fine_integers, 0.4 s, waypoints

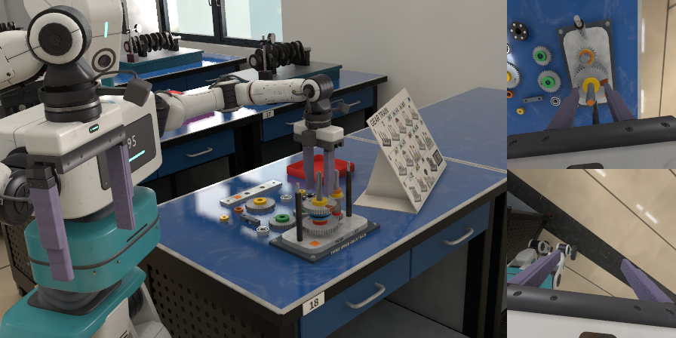R 333 -384 398, 0 0 -100, 0 -100 0, 128. L 408 443 150, -1 0 -100, 88 -47 -1, 53. Base. Camera 769 -944 731, -34 88 -34, 94 34 -6
33262,-38441,39759,-31413,23,-6,12800,40757,44289,15032,-26892,-16170,104,5263,0,0,0

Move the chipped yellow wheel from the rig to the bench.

33262,-38448,39751,-31415,23,-3,12800,40713,44363,11909,-26930,-16188,26,5263,-14,0,0
